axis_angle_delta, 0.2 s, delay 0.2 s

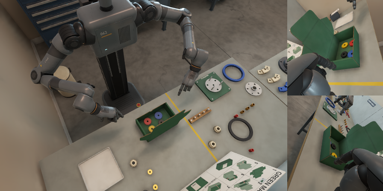R 454 -225 1008, 20 -6 -98, 41 91 3, 71, tips 17 -13 122, 29 105 124, 6 44 75, -13 40 67. L 495 262 1014, 2 -1 -100, -56 83 -1, 71, tips 17 13 122, 29 -105 124, 6 -44 75, -13 -40 67. Base. Camera 814 -245 1892, -40 25 -88, 51 86 2

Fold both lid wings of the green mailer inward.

right position: 2.1 1.6 0.7; rotation: 0.20 -0.76 0.62 8.6; gripper: 6.5; thumb: 0.0 0.2 0.1; index: 0.0 -0.2 0.1; middle: 0.0 0.0 -0.1; ring: 0.0 0.0 -0.1
left position: 1.4 -1.6 0.6; rotation: -0.10 -0.81 -0.58 10.8; gripper: 6.8; thumb: 0.0 -0.2 0.1; index: 0.0 0.2 0.1; middle: 0.0 0.0 0.0; ring: 0.0 0.0 0.1
base: 0.0 0.0 0.0
